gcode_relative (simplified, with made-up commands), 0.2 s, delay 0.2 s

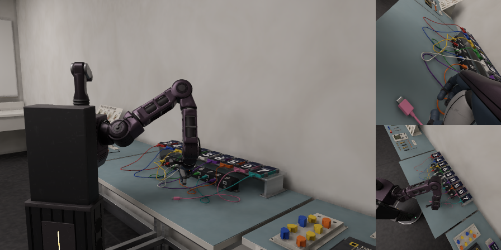R 179 -403 72, 0 0 -100, 94 35 0, 9, tips 14 24 90, 15 55 92, 5 37 62, -8 33 55, -18 33 50. Base. Camera -1143 -647 569, 97 16 -17, 17 -99 1

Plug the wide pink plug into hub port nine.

G91 G1 X-0.9 Y0.7 Z-13.9 A0.1 B0.0 C-1.4 S9.1
